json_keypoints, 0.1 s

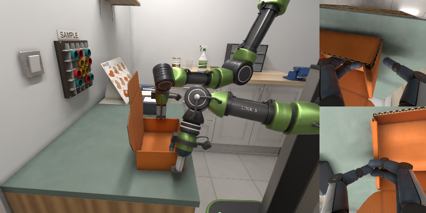R 537 -137 893, 1 -9 -100, -1 100 -9, 0, tips 0 -7 127, 12 1 126, -12 1 127. L 492 108 848, 24 -27 -93, 7 96 -26, 44, tips 0 31 131, 12 -33 134, -12 -28 130. Base. Camera 547 569 1240, -1 -93 -38, -100 -1 3
{"right": {"points": [535.5, -126.3, 1012.4, 536.7, -146.5, 893.7, 536.5, -126.6, 892.0], "thumb": [0.0, -7.3, 127.3], "index": [11.5, 0.7, 126.4], "middle": [-11.5, 0.8, 126.6]}, "left": {"points": [462.8, 140.2, 960.0, 494.4, 138.5, 839.9, 489.8, 77.1, 856.5], "thumb": [0.0, 30.8, 131.4], "index": [11.5, -32.5, 134.0], "middle": [-11.5, -27.6, 129.6]}, "base": [0.0, 0.0, 0.000]}

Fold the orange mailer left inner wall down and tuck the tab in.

{"right": {"points": [535.6, -126.7, 1004.3, 536.1, -147.5, 885.7, 535.8, -127.1, 883.9], "thumb": [0.0, -7.6, 127.8], "index": [11.5, 4.2, 130.1], "middle": [-11.5, 5.1, 130.5]}, "left": {"points": [463.8, 143.2, 957.3, 495.3, 140.7, 837.8, 491.2, 83.5, 852.6], "thumb": [0.0, 29.4, 130.4], "index": [11.5, -30.7, 133.0], "middle": [-11.5, -24.0, 129.6]}}
